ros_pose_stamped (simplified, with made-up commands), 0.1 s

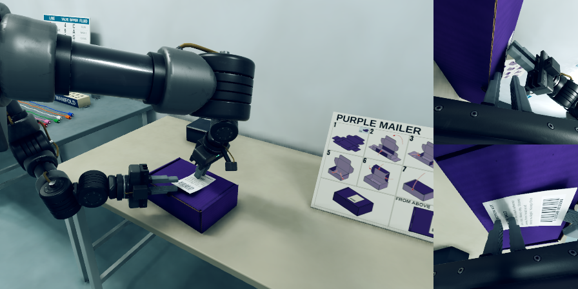R 559 -55 92, -10 42 -90, -96 -28 -3, 12. L 459 -71 97, 96 -24 -14, 16 5 99, 18. Base. Camera 177 -698 567, 50 74 -45, 83 -56 2
right_pose: {position: {x: 0.5587, y: -0.0552, z: 0.0923}, orientation: {x: -0.783, y: 0.583, z: 0.167, w: 0.141}}
right_gripper: {position: 0.0120}
left_pose: {position: {x: 0.4594, y: -0.0713, z: 0.0973}, orientation: {x: 0.575, y: 0.491, z: 0.382, w: 0.532}}
left_gripper: {position: 0.0179}
base: {forward: 0.0000, left: 0.0000, turn_left: 0.000}

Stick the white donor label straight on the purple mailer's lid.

right_pose: {position: {x: 0.5589, y: -0.0553, z: 0.0862}, orientation: {x: -0.783, y: 0.584, z: 0.166, w: 0.139}}
right_gripper: {position: 0.0119}
left_pose: {position: {x: 0.4275, y: -0.0629, z: 0.1022}, orientation: {x: 0.576, y: 0.493, z: 0.380, w: 0.530}}
left_gripper: {position: 0.0198}
